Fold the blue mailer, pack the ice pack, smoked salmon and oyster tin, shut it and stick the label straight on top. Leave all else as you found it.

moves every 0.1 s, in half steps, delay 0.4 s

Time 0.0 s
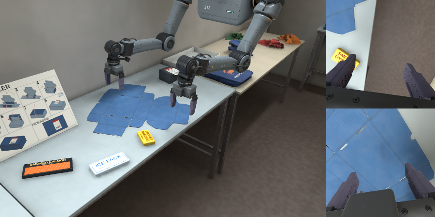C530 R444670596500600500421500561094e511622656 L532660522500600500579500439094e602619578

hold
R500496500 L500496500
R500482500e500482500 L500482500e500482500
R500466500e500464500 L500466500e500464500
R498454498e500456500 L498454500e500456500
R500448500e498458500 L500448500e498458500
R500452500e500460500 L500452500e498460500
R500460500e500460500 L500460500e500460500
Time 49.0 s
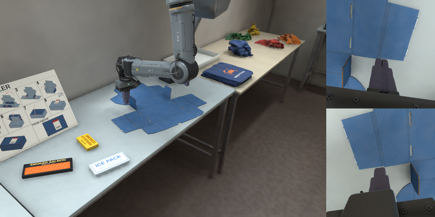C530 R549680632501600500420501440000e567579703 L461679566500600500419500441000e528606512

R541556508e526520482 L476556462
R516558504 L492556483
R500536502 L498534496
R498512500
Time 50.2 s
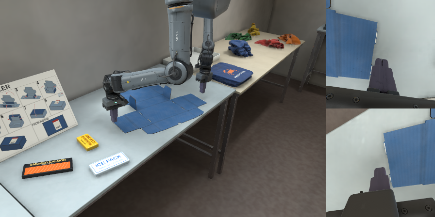C530 R573694637500600500420500440000e577578704 L449694545499600500420499441000e523606508

R483502488 L517504512
R487500491 L513498507
R493494493 L504492502
R492474495 L506472505
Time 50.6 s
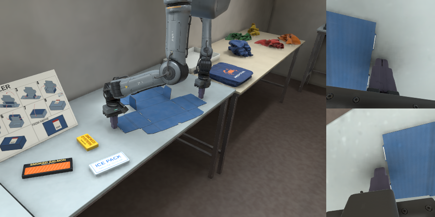C530 R572703637501600500420501440000e575583699 L450703545500600500420499440000e518606507

R489452493498500502500 L511454507
R483444488 L519446514
R481450488 L519452514
R500480502 L498482498
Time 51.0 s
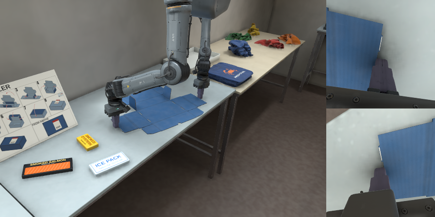C530 R570702635501600501420501440000e574583699 L451702546499600499420499440000e519606506

R522514518e500496504 L476518482
R525546516 L475548484
R507562507 L491562493
R493544493 L508542503
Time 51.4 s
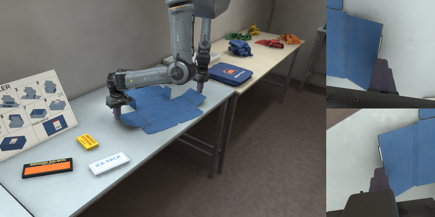C530 R568692634501600500420501440000e576579703 L453691548499600499420499440000e526605507

R483510486 L517508512
R485476491 L517478514
R489454493 L515456509
R485448491 L515448511
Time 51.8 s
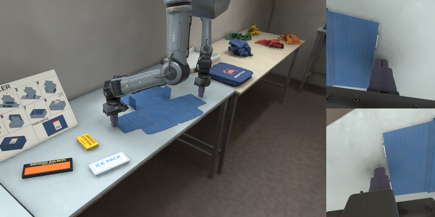C530 R571702636500600500420500440000e575582701 L450702545500600500420499440000e519606507

R477452484 L521450516
R470458479 L528456521
R464464472 L538464528
R457472468 L545474532
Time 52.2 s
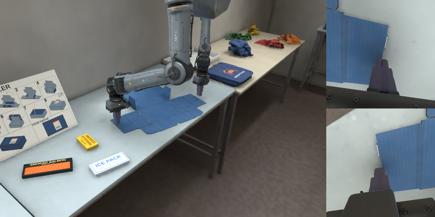C530 R568696634500600499420500440000e574581701 L453696548499600500420499440000e523606506

R451480463 L549482535
R447496461 L551496535
R449510461 L551510539
R449528463 L551530537
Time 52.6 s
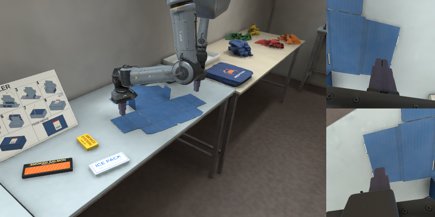C530 R561687629500600500420500440000e574580702 L460687553499600500420499440000e530605507

R453542465 L547542537
R463546470 L538546528
R476536482 L524536518
R489486493 L511488507
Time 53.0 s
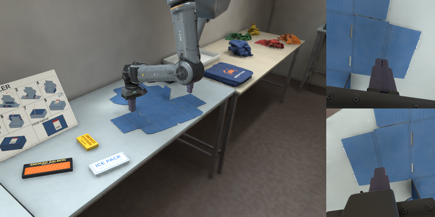C530 R550687620500600500420500440000e571586696 L472687562499600500420499440000e532603502

R504436498 L500436496
R531424489 L503424470
R557436475 L510436439
R580462457e491496505 L517462409
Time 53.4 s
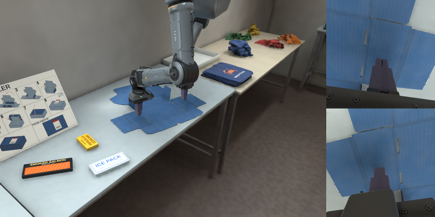C530 R542695615500600500420500440000e566593687 L479695567499600499420499440000e527603500

R591490448 L520490397
R589518452 L518518397
R578540459 L515540411
R548556476 L509558445
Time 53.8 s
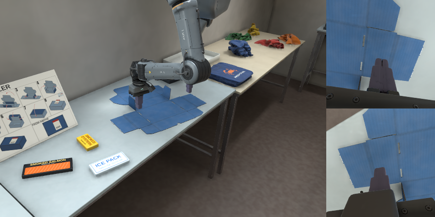C530 R551680611500600499420500440000e571591690 L480680558499600500420499440000e537600496

R521562492 L502562476
R506540501 L498540496
hold
L502500500
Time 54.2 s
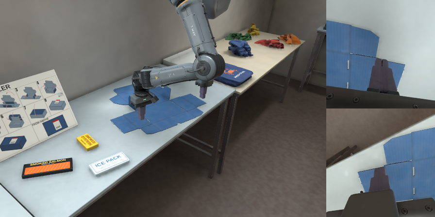C530 R569686601500600500420500440000e559594685 L484686537499600500420499440000e549592490

R500500502
hold
hold
R493474489 L521470514
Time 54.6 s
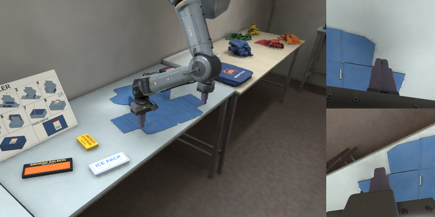C530 R571693600500600500420500440000e558597681 L484693536499600500420499440000e545593487

R480446476 L539438530
R462430472 L550418545
R440430478 L550410561
R420444494 L539416580
R411462508 L524428589
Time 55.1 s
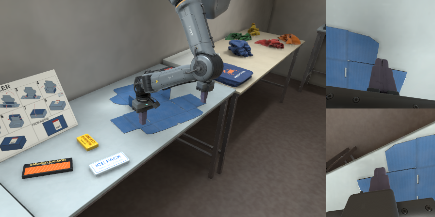C530 R569689599500600499420500440000e558597681 L487688538499600500420499440000e546592487

R404476521 L498446600
R399484531 L478462608
R396490540 L453480612
R395496544 L432496606
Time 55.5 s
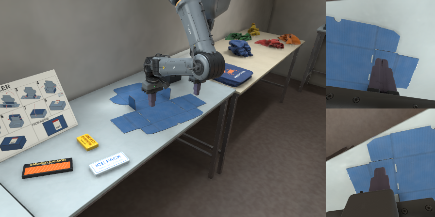C530 R555675596501600499420500440000e572597681 L497670553499600500420499440000e546588480

R397502548 L413516588
R400508555 L399534567
R414516562 L392548534
R429522566 L395558502
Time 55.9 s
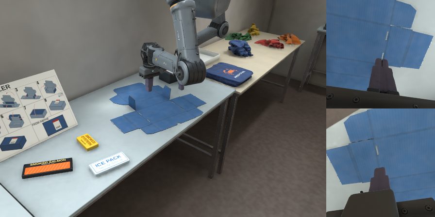C530 R533672603501600499420500440000e590600667 L489663577499600500420499440000e533600494

R456526562 L413558482
R485528553 L434548472
R501520534 L464530476
R503508512
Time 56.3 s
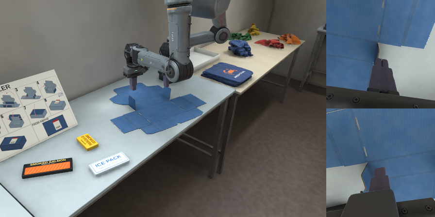C530 R513675615501600499420500440000e589604652 L467671588500600499420500440000e524607516

L498502496
L498500498
hold
hold
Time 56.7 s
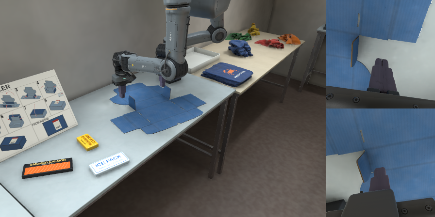C530 R510680625500600500420500440000e586605656 L455680584500600500420500440000e518608522

R500528498 L509512507
R500558498e474494546 L517524512
R500574504 L517526514
R502578500 L515522511
R500568502 L511520509
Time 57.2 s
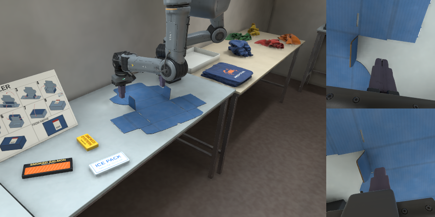C530 R510680625500600500420500440000e586605656 L455680584499600500420499440000e518608521

R500552502 L507516507
R500534500 L504512502
R500520500 L502508500
R500510500 L509504507
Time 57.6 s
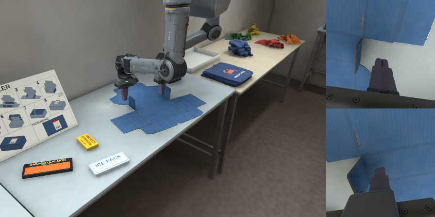C530 R510695625500600500420500440000e578604665 L458685586499600500420499440000e517608521

L515500511
L519498514
L521498514
L528494519
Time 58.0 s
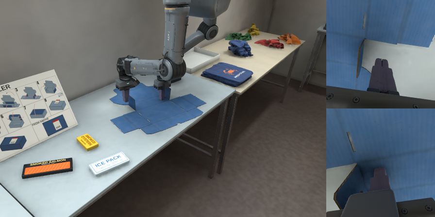C530 R510703625500600500420500440000e574604666 L460688588499600500420499440000e516608521

L536494526
L543508530
L545524532
L541540530
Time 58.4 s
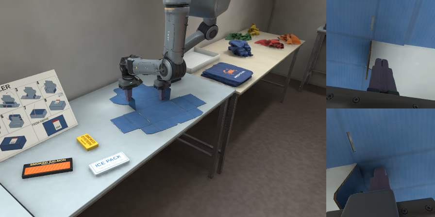C530 R510703625500600500420500440000e574604666 L464688591499600500420499440000e517608521

L536550528
L524550518
L515542509
L506524503
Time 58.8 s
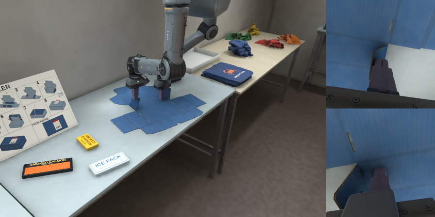C530 R510703625500600500420500440000e574604666 L473690597499600500420499440000e516608522

R500504500 L502502500
R500476498 L500470500
R500440498 L498436498
R502414498 L495416491
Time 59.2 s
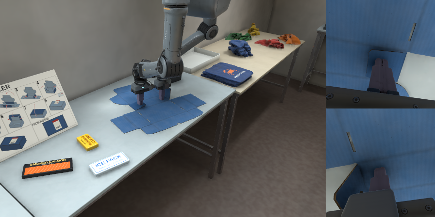C530 R510703625500600500420500440000e574604666 L479700602499600500420499440000e514609527

R510410503 L488414481
R537428508e567494468 L474438455
R567452512e577480493 L461468428
R591476515 L456488413
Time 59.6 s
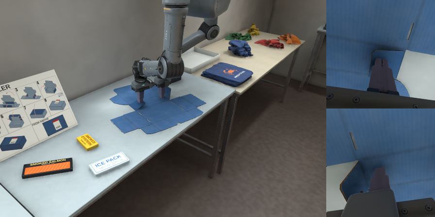C530 R510696625500600499420500440000e577604666 L479694602499600500420499440000e516609525

R597494519 L454496413
R597500519 L452498415
R599500517 L452500413
R599500515 L452500411
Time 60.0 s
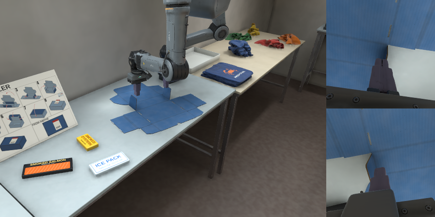C530 R517681626500600499420499440000e591602662 L473680592499600500420500440000e521608517

R597500517 L452500413
R595500517 L454500413
R595504517 L454504415
R587524514 L459524424
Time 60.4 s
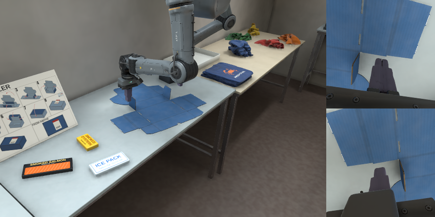C530 R539680630500600500420500440000e602589681 L463680573500600500420500440000e529606513

R571546511 L464546436
R542558506 L478556460
R514558501 L492556483
R502536500 L498534496
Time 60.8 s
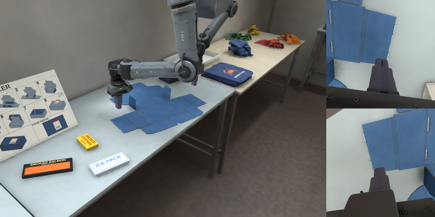C530 R561680634500600500420500440000e606575694 L453680553500600500420500440000e533606516

L498510500
R500500502
hold
hold
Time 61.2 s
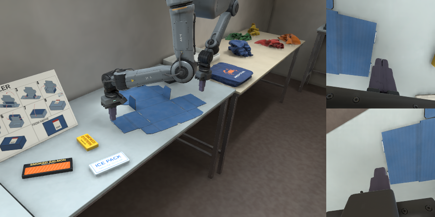C530 R571692636500600499420500440000e607576693 L448691544500600500420500440000e528607515

hold
R500530502 L500530502
R500558502 L500558502
R500552498 L500552500
R500532498 L502532500
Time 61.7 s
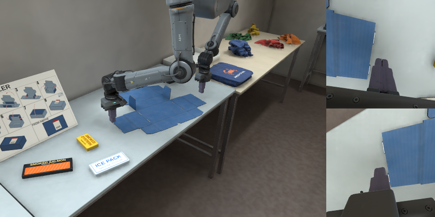C530 R571693636500600499420500440000e607576692 L448693544499600500420499440000e527607515

R492514495 L511514509
R483504488 L517504514
R485500491 L513498511
R494494495 L506492505
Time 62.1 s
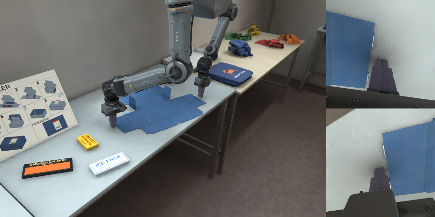C530 R571702636500600499420500440000e605581688 L448702544499600499420499440000e523607514

R492474495 L506474505
R489452493 L509454507
R483444488 L517446514
R483450486e511486509 L519452514
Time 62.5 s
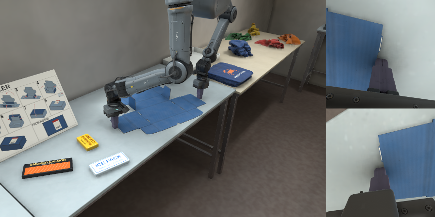C530 R569703635501600500420500440000e604583687 L450703546499600499420499440000e524607513

R502480500 L498482498
R525514516 L478518482
R522546518 L476548482
R509562507 L489562493
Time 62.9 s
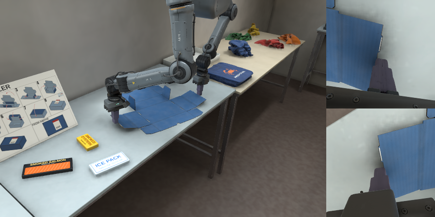C530 R568695634501600500420501440000e605580690 L451694547499600499420498440000e528606513

R493542491 L506542503
R483510486 L517508512
R485478491 L521478512
R489454493 L515456509
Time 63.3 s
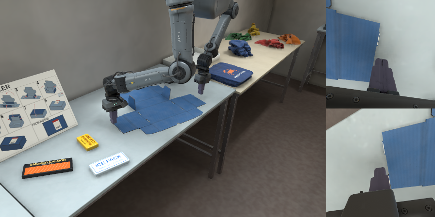C530 R571697636500600500420500440000e607579690 L449697545499600500420499440000e526607514

R485448491 L515448511
R477452484 L520450518
R470458477 L530458523
R462462472 L538464528
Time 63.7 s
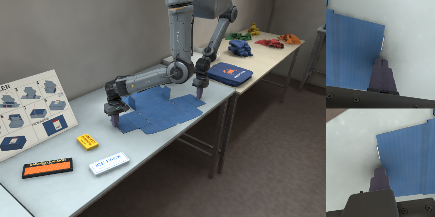C530 R568700634500600499420500440000e605582687 L451700546499600500420499440000e526607513

R455472468 L543472530
R451482465 L547482535
R449496461 L551496537
R449510463 L551512537
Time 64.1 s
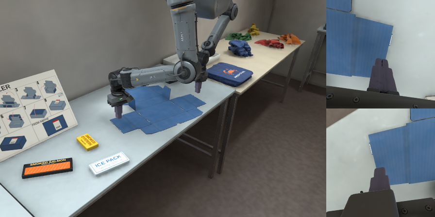C530 R563690630500600500420500440000e606580689 L456689550499600500420499440000e533606513

R449528461 L551530537
R451542465 L549542535
R462546472 L538546526
R476536482 L522536518
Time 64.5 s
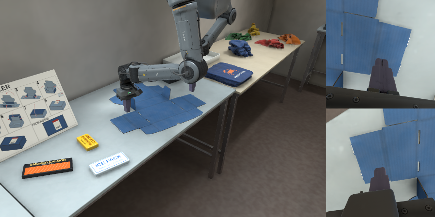C530 R553686623500600500420500440000e603586684 L466685558499600500420499440000e537604508

R491486493 L509486509
R504436498 L502436496
R531424489 L505424468
R555436473 L510436439
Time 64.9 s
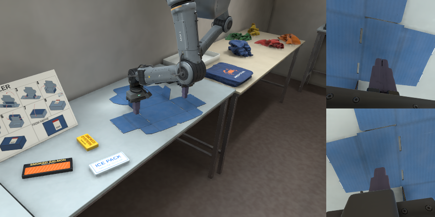C530 R543694615500600500420500440000e596595674 L476694565499600499420499440000e534604504

R578462457e478486536 L515464411
R591492452e468502515 L518492399
R593518453e466516495 L520518397
R580538459 L517538409
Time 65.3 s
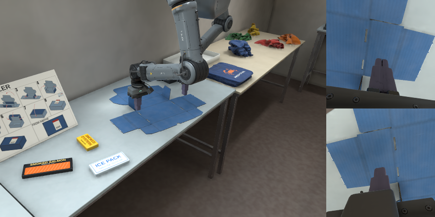C530 R544684613500600500420500440000e597593677 L478684564499600500420499440000e538602501

R548556476 L509556445
R519562490 L504562478
R504540498 L496540496
R502512500
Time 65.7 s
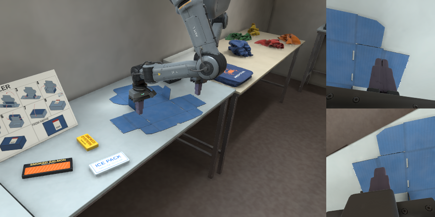C530 R563682603500600499420500440000e591593681 L482682543500600500420500440000e554594499

hold
L500500500
hold
Le484498478
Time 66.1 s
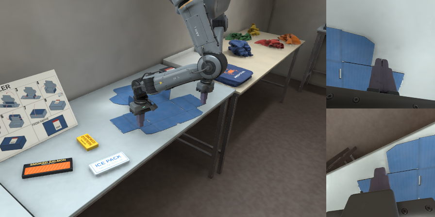C530 R569693600500600500420500440000e592596675 L483693535499600500420499440000e553594498

Le464496454
Le451496445
Le447494445
Le443492448
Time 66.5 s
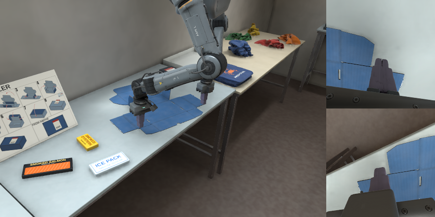C530 R570693600500600500420500440000e592596675 L483693535499600500420499440000e553594498

Le436490452
Le432488455
Le430488459
Le427486465
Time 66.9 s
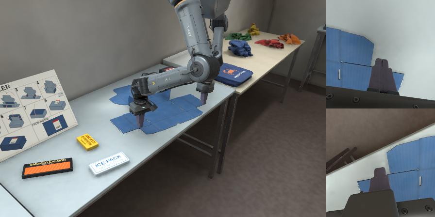C530 R570693600500600500420500440000e592596675 L483693535499600499420499440000e543593486

Le422484470
Le422482474
Le422482480
Le423480487
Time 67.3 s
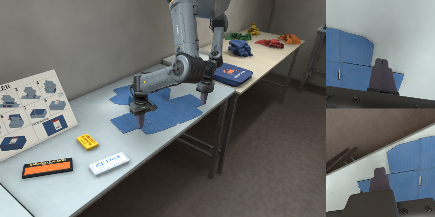C530 R570693600500600499420500440000e592596675 L483693535499600499420499440000e528590476

Le424480493
Le428480497
Le432482502
Le435482506
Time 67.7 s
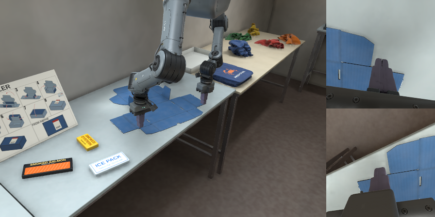C530 R570693600500600499420500440000e592596675 L483693535499600500420499440000e511586470

Le437482508
Le441482512
Le444482515
Le446482517
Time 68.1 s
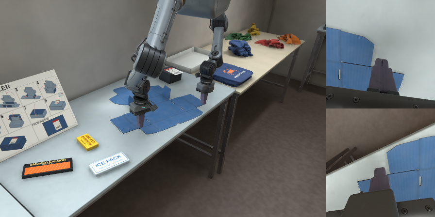C530 R570693600500600500420500440000e592596675 L483693535499600500420499440000e495582469

Le448484519
Le450484521
L502500500e451484525
Le464488521
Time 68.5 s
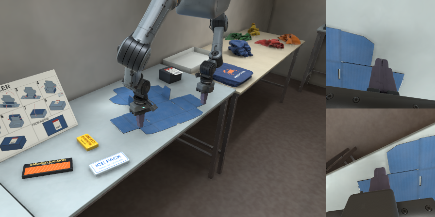C530 R570693600500600500420500440000e592596675 L483693536499600500420499440000e482578471

L500500500
hold
hold
hold
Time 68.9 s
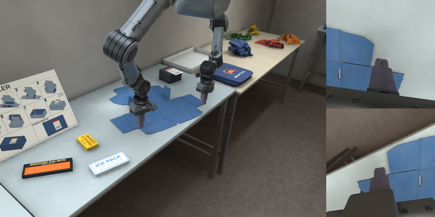C530 R570693600500600500420500440000e592596675 L483693536499600500420499440000e470574475

R506492501 L497486490500530500500
R514482501 L494472479500558500500
R518478502 L488470477500568500500
R520476504 L486472479498568498500
